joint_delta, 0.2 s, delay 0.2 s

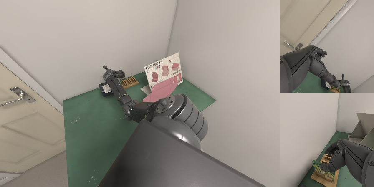R joints 37 11 20 67 -48 -68 106, 614 -546 153, 60 -32 -73, -41 -91 7, 32, tips 12 17 104, 18 61 106, 3 62 105, -10 62 102, -23 64 92. L joints 42 25 -18 95 93 -51 46, 586 61 416, -15 -99 -3, -99 15 -5, 81, tips 13 10 103, 18 -89 104, 3 -89 105, -11 -90 102, -24 -88 86. Torso joints 830. Base. Head -58 47. Camera 96 -68 650, 35 -58 -74, -85 -52 0

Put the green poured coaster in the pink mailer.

R516513508452522515482501t500500500m500500500r500500500l500500500 L500500500500501500499500 B500500500
